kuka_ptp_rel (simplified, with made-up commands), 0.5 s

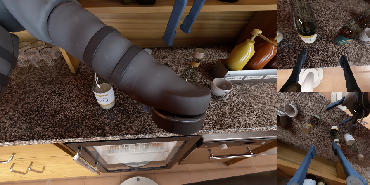R joints 130 44 -87 113 -107 121 -4, 432 -159 323, 30 6 -95, -56 82 -13, 62. L joints 116 -4 -96 126 -134 96 -85, 336 -135 99, 51 -19 -84, -22 -97 9, 124. Camera 97 -10 474, 65 -8 -76, -12 -99 0

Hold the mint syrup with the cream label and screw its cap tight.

R: PTP_REL {A1 0.10, A2 -5.38, A3 -0.94, A4 -0.67, A5 4.11, A6 -6.76, A7 -51.40}
L: PTP_REL {A1 4.02, A2 0.54, A3 -5.64, A4 4.87, A5 -4.99, A6 3.82, A7 5.84}
